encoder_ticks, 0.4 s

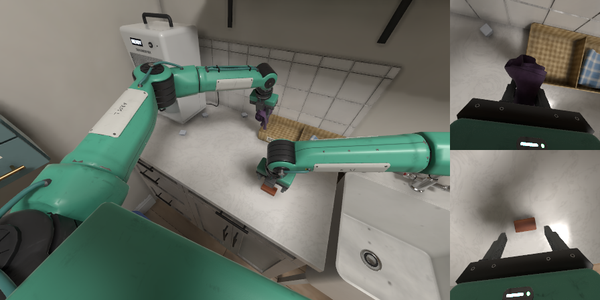R joints 98 18 -109 117 -105 77 115, 483 -15 74, 25 -4 -97, -23 -97 -1, 82. L joints 98 20 -101 68 87 -69 40, 791 100 162, 33 -6 -94, -17 -99 1, 34. Torso joints 699. Base. Head 22 46. Camera 132 30 576, 64 26 -72, 37 -93 0
3164,2256,809,3381,851,2925,3357,82,3159,2278,897,2825,3040,1265,2506,34,699,0,0,2048,2298,2572

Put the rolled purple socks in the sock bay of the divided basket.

3163,2255,809,3382,851,2925,3358,82,3119,2123,909,2597,3043,1288,2429,34,700,0,0,2048,2297,2572
